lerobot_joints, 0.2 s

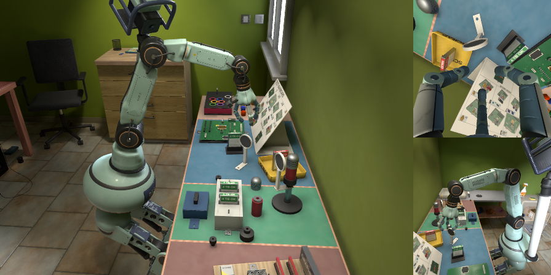R joints -19 4 92 -5 60 -87, 472 149 206, 20 6 -98, -30 95 -1, 54, tips 0 -35 146, 30 17 146, -30 17 146. Torso joints 127. Base. Camera 557 -1151 820, -19 86 -48, 98 20 -2
{"j1.pos": -19.0, "j2.pos": 4.3, "j3.pos": 92.5, "j4.pos": -5.0, "j5.pos": 60.2, "j6.pos": -87.3, "grip.pos": 38, "thumb_x.pos": 0.0, "thumb_y.pos": -35.3, "thumb_z.pos": 146.4, "index_x.pos": 29.9, "index_y.pos": 17.3, "index_z.pos": 146.4, "middle_x.pos": -30.0, "middle_y.pos": 17.2, "middle_z.pos": 146.2, "t1.pos": 127.0, "forward.pos": 0.0, "left.pos": 0.0, "turn_left.pos": 0.0}

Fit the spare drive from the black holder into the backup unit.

{"j1.pos": -24.8, "j2.pos": 3.5, "j3.pos": 95.0, "j4.pos": -6.4, "j5.pos": 63.5, "j6.pos": -80.1, "grip.pos": 38, "thumb_x.pos": 0.0, "thumb_y.pos": -35.4, "thumb_z.pos": 146.5, "index_x.pos": 29.7, "index_y.pos": 17.9, "index_z.pos": 146.6, "middle_x.pos": -29.4, "middle_y.pos": 18.0, "middle_z.pos": 146.8, "t1.pos": 126.9, "forward.pos": 0.0, "left.pos": 0.2, "turn_left.pos": 0.0}
